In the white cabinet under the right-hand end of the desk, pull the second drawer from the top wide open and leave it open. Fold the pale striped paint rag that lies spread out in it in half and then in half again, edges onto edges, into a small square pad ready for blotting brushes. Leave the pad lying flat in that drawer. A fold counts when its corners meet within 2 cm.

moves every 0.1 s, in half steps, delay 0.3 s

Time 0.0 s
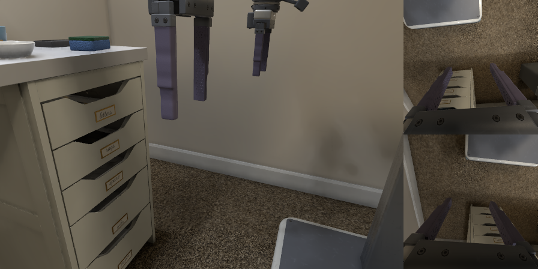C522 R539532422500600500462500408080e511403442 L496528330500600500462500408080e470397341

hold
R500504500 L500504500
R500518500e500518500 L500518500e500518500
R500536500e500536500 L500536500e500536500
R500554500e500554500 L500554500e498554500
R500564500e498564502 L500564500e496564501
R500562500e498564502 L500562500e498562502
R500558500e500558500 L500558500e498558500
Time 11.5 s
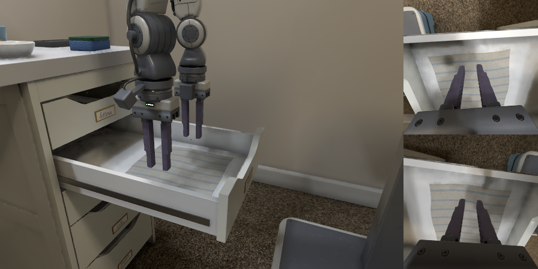C522 R495571407501600499594499465024e496434407 L479572366500600500406500535025e480434365

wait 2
R504524501 L503524496
R506546501500498500500 L505546493500498500500
R508560503 L506560491
R504554503 L505554493
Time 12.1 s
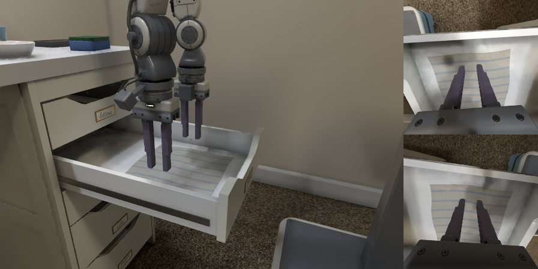C522 R495572407500600500594500465024e496435407 L479572366500600500406500535025e480435365

R502542502 L503542496
R502532500 L502532498
R502518500 L500518500
hold
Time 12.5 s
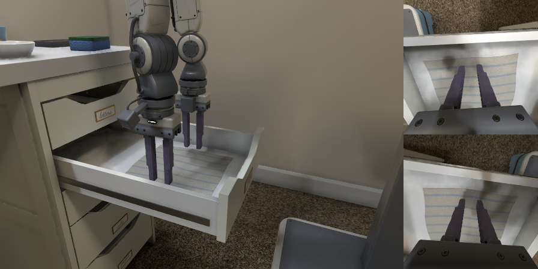C522 R496581407501600500594499466024e495445408 L480581365500600500406500534025e480445365

hold
R500504500
hold
R500504500500500500494 L500502500500500500494
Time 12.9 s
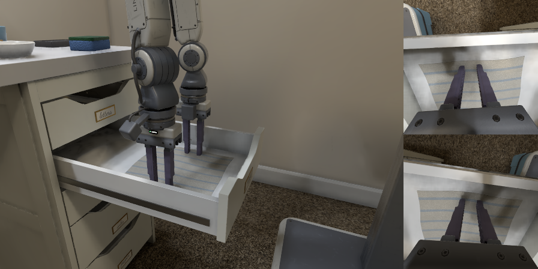C522 R496584407500600500594500466024e495447408 L480584365500600500406500534025e480447365

hold
R502504498500500500494 L500502498500500500494
R502504498
R502504498500500500496 L502502498500500500496
hold
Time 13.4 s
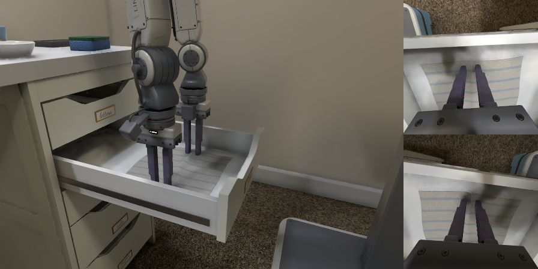C522 R496584407500600500594500466013e495447408 L480584365500600500406500534013e480447365

R502504500500498500497 L502502500500500500497
hold
R502504500500500500497 L500504500500500500497
hold
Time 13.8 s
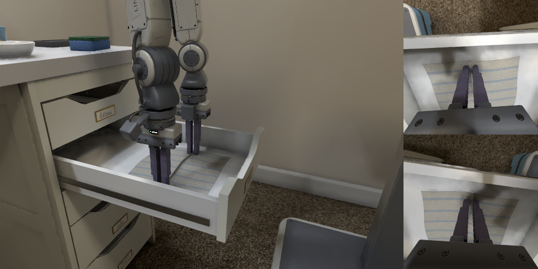C522 R496584407500600500594500466002e495447407 L480584365500600500406500534003e480447366

hold
R500504500500500500504 L500504500500500498504
hold
hold
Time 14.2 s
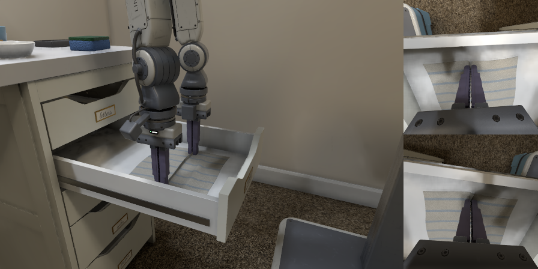C522 R496584407500600500594500466002e495447407 L480584365500600500406500534002e480447366

hold
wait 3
R504480499 L505480497
R511456496 L509456495
R513434494 L511432496500502500500
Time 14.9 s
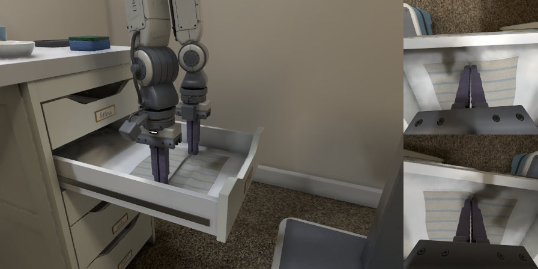C522 R496584407500600500594500466002e495447407 L480584365500600500406500534003e480447365

R517426493500502500500 L515426496
R524426490 L522426491500502500500
R533428487500504498500 L531428487500504500500
R543434483 L539432484
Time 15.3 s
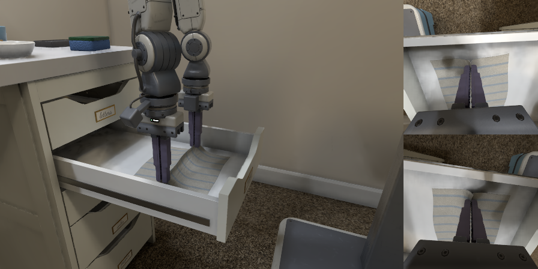C522 R498575406499600500594501466002e495438407 L482574364500600500406500534003e480437366

R552440478500504500500 L546440481500504500500
R554448476500504500500 L548448481500504500500
R548456479500504500500 L541458482500504500500
R533472487 L526474490
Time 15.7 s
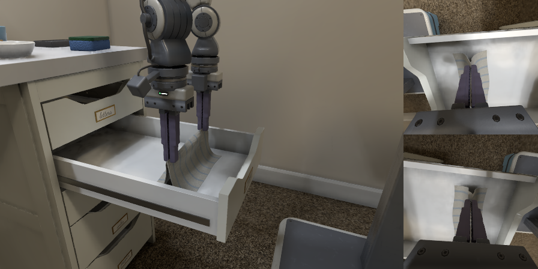C522 R505563404500600500593500464002e497426404 L488562361500600500407500536003e483426366

hold
L504498499
hold
hold
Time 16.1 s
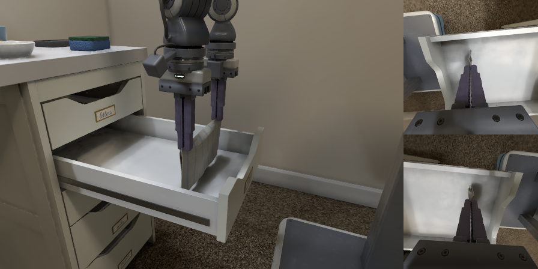C522 R511557401500600500592500462002e498421402 L494557359500600500407500538003e486421367

hold
hold
hold
hold
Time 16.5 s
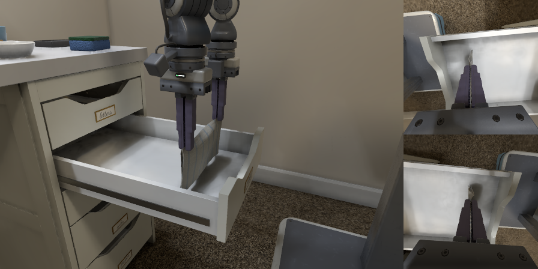C522 R511557401500600500593500462002e498421402 L494557359500600500407500538003e486420367

hold
hold
hold
hold
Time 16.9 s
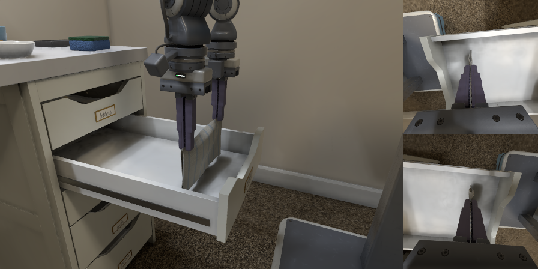C522 R511557401500600500593500462002e498421402 L494557359500600500407500538003e486421367

hold
hold
hold
hold
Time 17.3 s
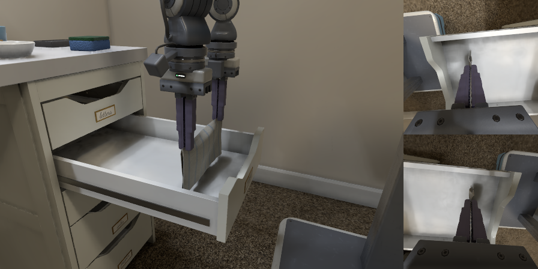C522 R511557401500600500593500462002e498421402 L494557359500600500407500538003e486421367

hold
hold
hold
R480518509 L480518509
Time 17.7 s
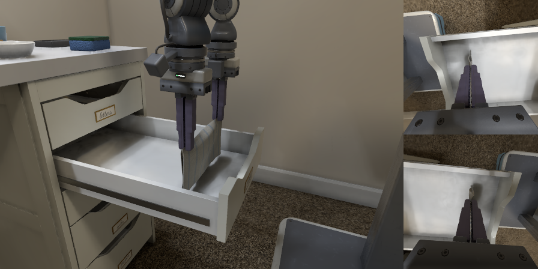C522 R511557401500600500593500462002e498421402 L494557359500600500407500538003e486421367

R459536518 L459534518
R430542529 L430542529
R415534535 L413534536
R404528539 L404530539
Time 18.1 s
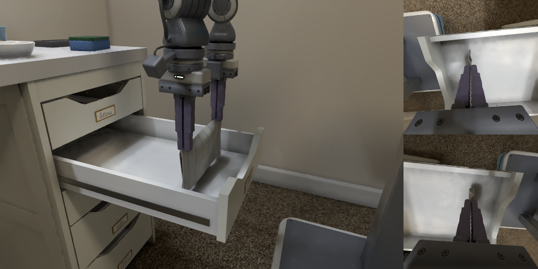C522 R508559402500600500593500462002e497423403 L491559360500600500407500538003e485423367

R409532538 L407532537
R418538533 L418538533
R430546529 L430546529
R437552526 L439550527
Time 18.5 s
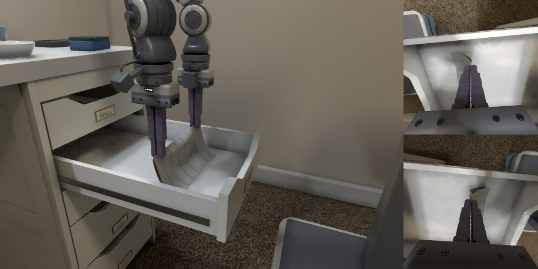C522 R493565409500600500593500462002e497428408 L476566367500600500407500538003e480429363

R443554525 L444554523
R446552524 L446552522
R452546521 L452548521
R467532513 L467532513
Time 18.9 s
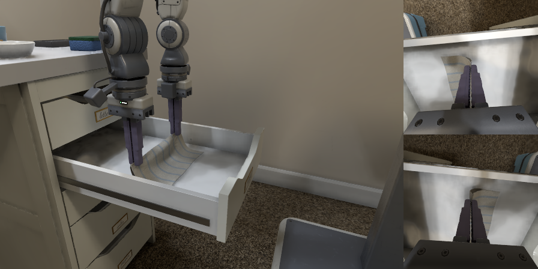C522 R481574413500600500592500462002e496439411 L464574372500600500407500538003e477439362

hold
R496504501 L496502501
hold
hold
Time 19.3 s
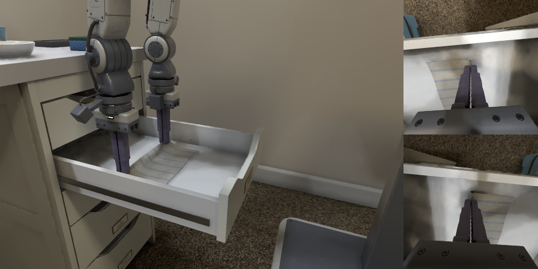C522 R475580416500600500593500462002e496447412 L458581374500600500407500538003e476447360

hold
L500500500
R498498500500500500526 L498500502500500500522
R496496501 L496498501
R493488503 L493490503
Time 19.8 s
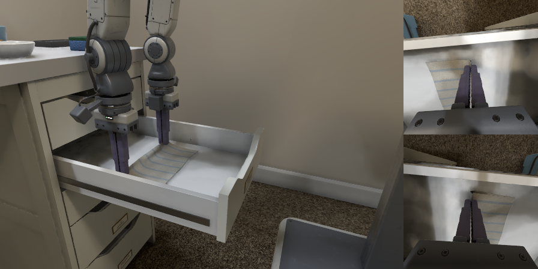C522 R475581416500600500593500462002e496447412 L457580374500600500407500538003e476447360

R491478505 L491476505
R493462503500512500500 L493454503
R496450501500530500500 L500430500
R504450499500552500500 L507406495
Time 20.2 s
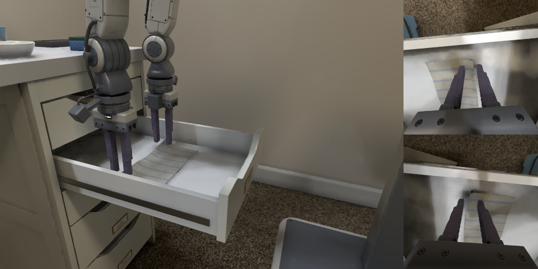C522 R474579416500600500593500462028e496445412 L456579375500600500407500538025e476446360

R511464496500566500500 L509388493
R518482491500574500500 L506390473
R522494489500578500500 L500412439
R524500488500578500500 L493446404
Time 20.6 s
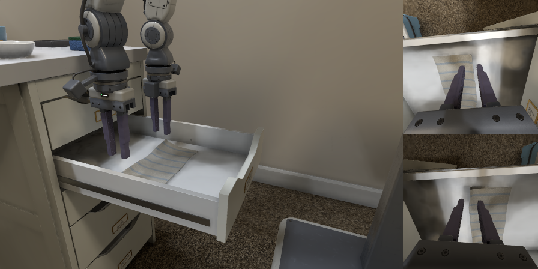C522 R474571416500600500580500440028e496437412 L457564374500600500407499538025e476431360

R524504488498580500500 L489476383
R524504488498580500500 L486494374
R524504488500580500500 L485502370
R526504488500578500500 L486504376
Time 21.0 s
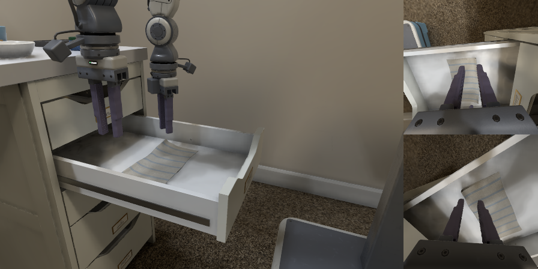C522 R478570414500600500544500410028e496436411 L456552361500600501407499538025e474418350

R526504488500578500500 L486504388
R524504490500576500500 L489504417
R522504489500570500500 L493502454
R515504492500554500500
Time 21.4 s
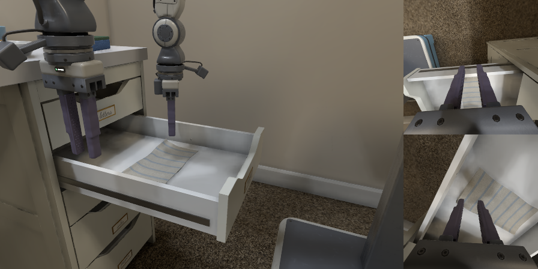C522 R482571412500600500497500400028e496435410 L454553339500600500407500538025e467417334

R509502495500532498500 L501500496
hold
hold
hold
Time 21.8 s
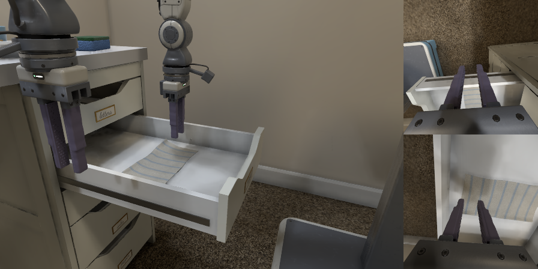C522 R485572411500600500463500407028e496435409 L453553333500600500407500538025e466417330

hold
R504522501
R506546499
R508558499
R504554499
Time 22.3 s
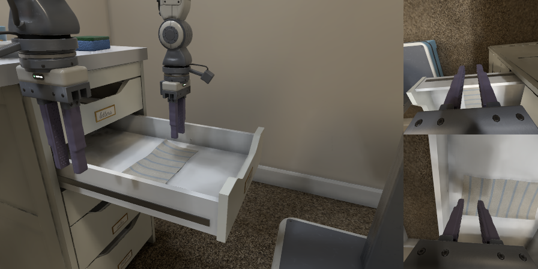C522 R485572411500600500461500408028e496436409 L453553333500600500407500538025e466417330

R502542500
R500532500
R500518500
hold
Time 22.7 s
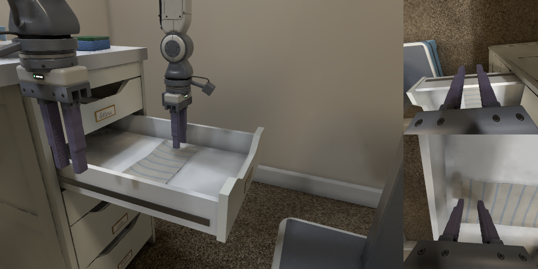C522 R486581411500600500462500408028e495446409 L453553333500600500407500538025e466417330

hold
hold
hold
R500506500500498500494
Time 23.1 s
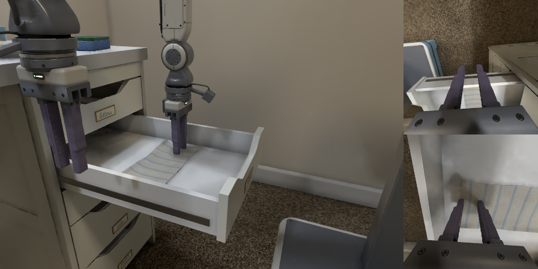C522 R486584411500600500461500408028e496447409 L453553333500600500407500538025e466417330

hold
R500506500500500500494
hold
R500506500500500500494
hold
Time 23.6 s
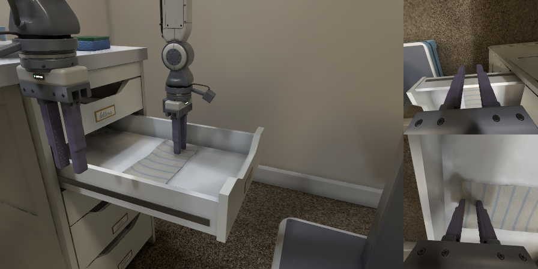C522 R486584411500600500462500408017e496447409 L453553333500600500407500538025e466417330

R500506500500500500497
hold
R500506500500500500497
hold
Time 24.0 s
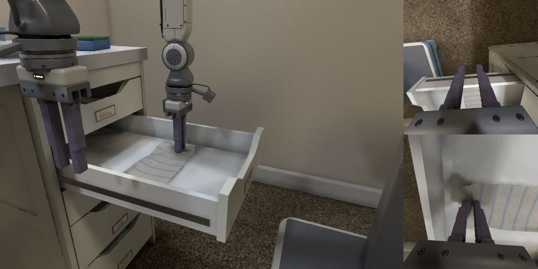C522 R486584411500600500462500408007e496447409 L453553333500600500407500538025e466417330

hold
hold
R500506500500500500497
hold
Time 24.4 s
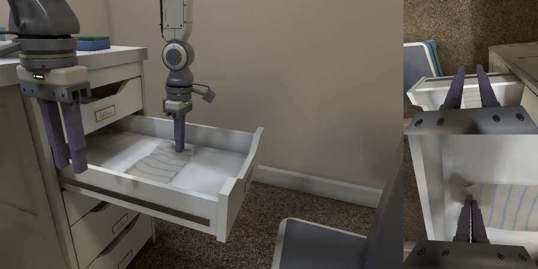C522 R486584411500600500462500408002e496447409 L453553333500600500407500538025e466417330

hold
R498478489500498500504
R491450478
R484430461500494500500
R480428450
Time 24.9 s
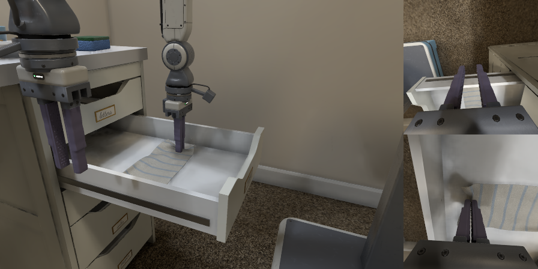C522 R486583411500600500462500408002e495446409 L453553333500600500407500538025e466417330

R484452461500494498500
R489476478
hold
hold
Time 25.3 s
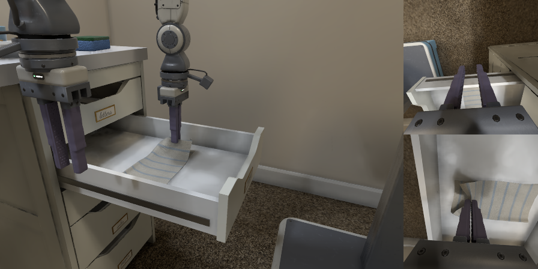C522 R483572403500600500464500407002e495435403 L453553333500600500407500538025e466417330

hold
R505516517
R509532532
R512546538
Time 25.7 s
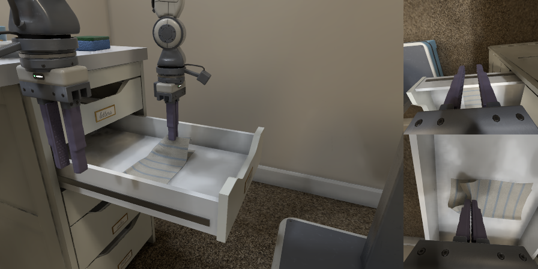C522 R483571403500600500465500406002e495435402 L453553333500600500407500538025e466417330

R509548532
R506546525
R503540519
R502526511
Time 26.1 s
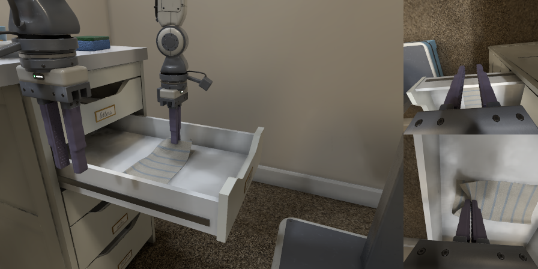C522 R485577408500600500465500406002e495441407 L453553333500600500407500538025e466417330

hold
hold
hold
R500504500
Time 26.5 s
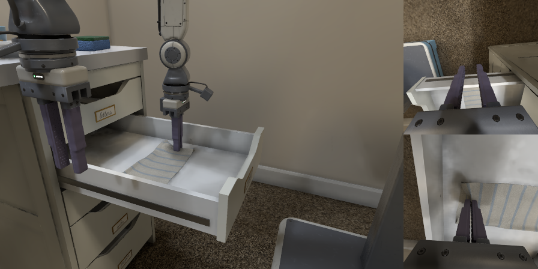C522 R485583410500600500465500406002e495446409 L453553333500600500407500538025e466417330

R500506500
R500506500
hold
R500502500
hold
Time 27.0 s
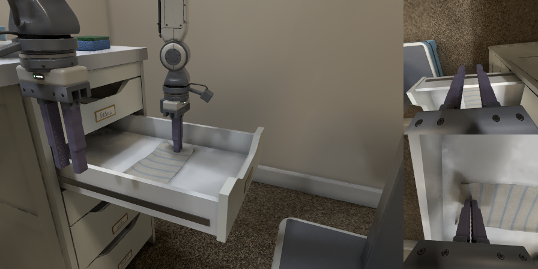C522 R485584410500600500465500406002e495447409 L453553333500600500407500538025e466417330

hold
R500502500500500500533
hold
hold
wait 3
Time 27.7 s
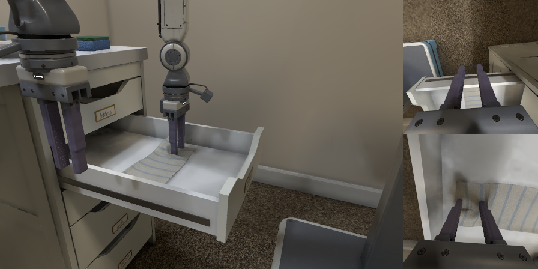C522 R485584410500600500465500406035e495447409 L453553333500600500407500538025e466417330

R502494502
R502488502
R505490509
R506496515
R506500515
hold
R502500502
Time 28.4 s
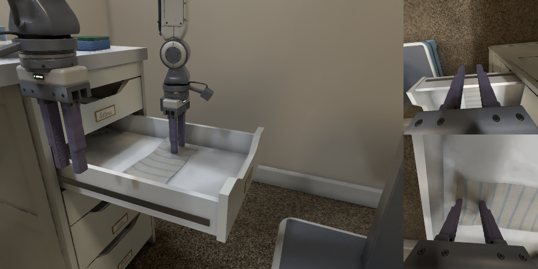C522 R485582411500600500465500406035e496446410 L453553333500600500407500538025e466417330

hold
hold
hold
R500502500
R500504500498500500500
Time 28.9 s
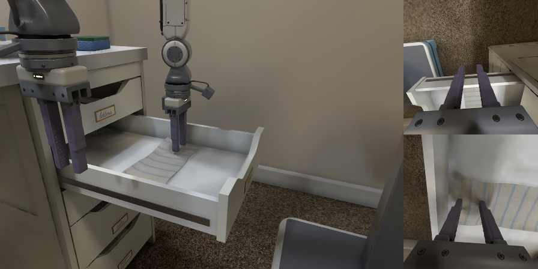C522 R486582413500600500465500406035e496446411 L453553333500600500407500538025e466417330

R500508500496500499500
R500512500
R500514500
R500510500
hold
